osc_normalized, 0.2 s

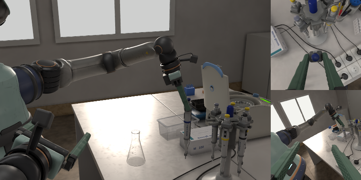R 383 -87 466, -30 95 -7, 87 24 -43, 80. L 467 479 330, 35 14 -93, 37 -93 0, 32. Camera 760 -538 733, -42 85 -31, 90 43 -1

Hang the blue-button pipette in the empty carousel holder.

[0.000, 0.000, 0.000, 0.000, 0.000, 0.000, -1.00, 0.189, 0.016, -0.088, -0.005, -0.005, 0.166, 0.51]
